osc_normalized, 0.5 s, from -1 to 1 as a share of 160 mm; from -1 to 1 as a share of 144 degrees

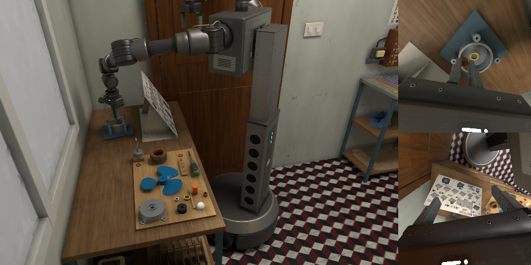R 311 45 534, -1 0 -100, -97 24 1, 110. L 562 432 111, -1 0 -100, 99 -14 -1, 15. Base. Camera -556 1379 842, 45 -73 -52, -85 -52 -2

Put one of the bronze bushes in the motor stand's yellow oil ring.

[0.000, 0.000, 0.000, 0.000, 0.000, 0.000, -1.00, 0.139, -0.041, -0.176, 0.000, 0.000, 0.000, 0.79, 0.000, 0.000, 0.000]
